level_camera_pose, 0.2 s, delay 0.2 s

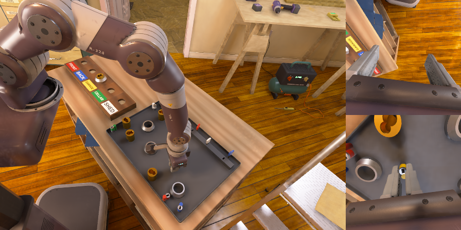R 56 711 361, 0 100 0, -28 0 96, 14. L -600 455 639, 0 100 0, -99 0 -11, 94. Base. Camera 1555, 6 76 65, 100 -7 0
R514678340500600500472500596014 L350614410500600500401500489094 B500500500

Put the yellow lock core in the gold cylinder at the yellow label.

R511659345500600500470500595006
